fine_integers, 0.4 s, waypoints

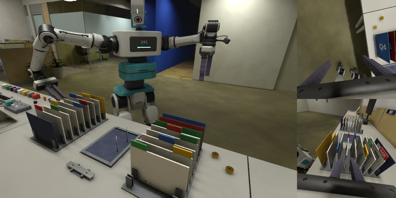R 99 -548 151, 71 46 -52, 55 -84 0, 27. L 520 201 302, 0 0 -100, 49 -87 0, 128. Base. Camera 1130 -510 512, -81 45 -38, 48 87 1
9922,-54834,15094,-24207,-7189,-13515,2703,52020,20063,30161,-30397,-7909,-7,12800,0,0,0

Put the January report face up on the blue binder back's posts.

11446,-53832,11253,-24283,-7105,-13534,2703,52007,20060,30150,-30394,-7909,-8,12800,0,1,1
